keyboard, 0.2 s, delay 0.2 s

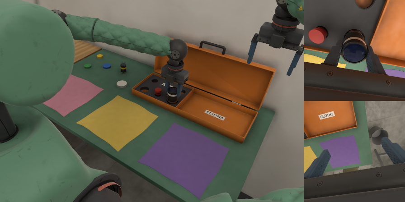R 374 375 651, 0 100 0, 82 0 -57, 110. L 104 640 860, 0 100 0, 82 0 -57, 47. Camera 714, 1 63 78, 100 -1 0

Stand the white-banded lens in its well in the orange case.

L> f4 x5
